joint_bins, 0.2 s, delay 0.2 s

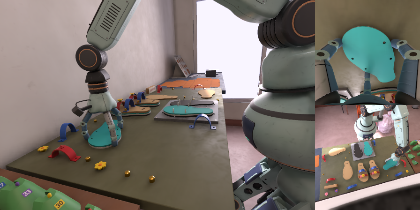R joints -17 43 91 -4 38 57, 504 166 13, 0 0 -100, 80 -60 0, 122, tips 0 -70 146, 58 33 146, -61 35 146. Torso joints 261. Base. Camera 161 571 254, 33 -90 -29, -94 -32 -8

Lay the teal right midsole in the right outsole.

128 124 130 128 130 128 190 128 128 128 128 128 128 128 128 128 128 128 128 128
